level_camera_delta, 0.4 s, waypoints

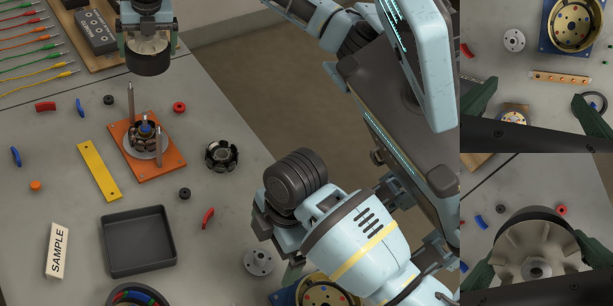R -119 821 987, -1 100 1, 98 0 18, 106. L 146 811 467, -1 100 0, 41 1 -91, 110. Base. Camera 1029, 7 76 64, 100 -9 0

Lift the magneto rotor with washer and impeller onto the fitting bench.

R501611581500500500485 L501500499 B500500500
